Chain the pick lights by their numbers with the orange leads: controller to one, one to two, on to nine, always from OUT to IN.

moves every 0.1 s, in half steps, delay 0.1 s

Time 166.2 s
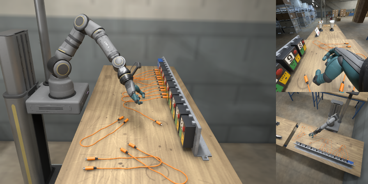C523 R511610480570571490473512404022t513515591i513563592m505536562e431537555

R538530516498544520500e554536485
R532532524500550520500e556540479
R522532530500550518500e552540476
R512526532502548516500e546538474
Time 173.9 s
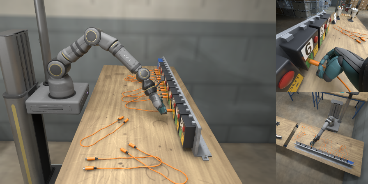C523 R538631495559578518498524403000t514529590i516544591m505537555e446548536

Rt501504499
Rt501503499i501497499m500500501
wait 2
Rt501502499i500498499m500500501
R498496500t500496501i499506500m500499503
R486482498t499490500i498516500m500500505e484482492
R468468496500496500500t499489499i498519500m500500505
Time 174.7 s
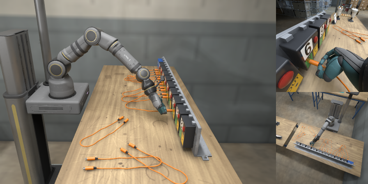C523 R538631495559578518498524403002t514527591i516546592m505537558e445547535

R434454491498482500500t499490500i497514500m500500504
R410454487496468498500i498507499
R412466481494458498500t500497500
R432486481494456498500
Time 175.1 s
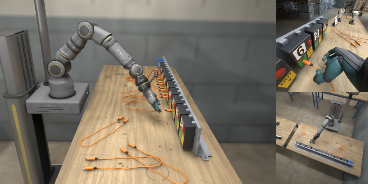C523 R526623494557578524510522403021t513516591i513563592m505536562e433536532

R452498480494456498500
R458502480494458498500
R458504478494458498500
R460504478494458496500
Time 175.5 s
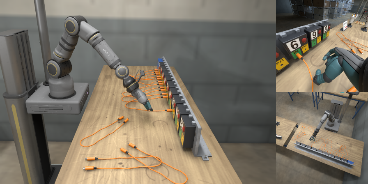C523 R516623491550579535536518408022t514515590i513564591m505536563e423533519

R462502478496458496500
R462502480496458496500
R462498476496456496500e403556381
R450502470494444494500e381596369
